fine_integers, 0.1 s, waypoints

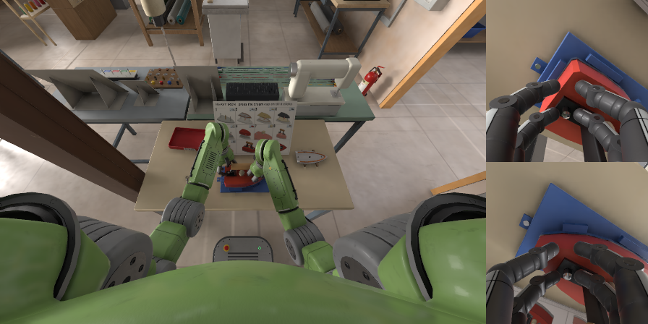R 439 -73 90, 10 6 -99, -55 84 -1, 15, tips 18 -16 146, 18 15 147, -18 16 147, -18 -16 147. L 470 82 89, -9 -6 -99, 55 -84 0, 15, tips 18 16 146, 18 -15 146, -18 -16 147, -18 16 147. Base. Head 0 60. Camera 99 0 812, 50 0 -87, 0 -100 0
43932,-7259,8966,-8669,29038,417,1514,1842,-1585,14619,1842,1529,14680,-1842,1603,14684,-1842,-1593,14673,46984,8210,8911,29758,8867,-1687,1531,1842,1591,14647,1842,-1540,14650,-1842,-1612,14683,-1842,1601,14657,0,0,0,7,10494

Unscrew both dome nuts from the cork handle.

43985,-7275,8940,-8915,28982,454,1421,1842,-1476,14667,1842,1396,14686,-1842,1399,14685,-1842,-1555,14647,46931,8239,8883,29680,9061,-1663,1414,1842,1490,14649,1842,-1384,14652,-1842,-1445,14678,-1842,1441,14656,20,3,0,11,10471
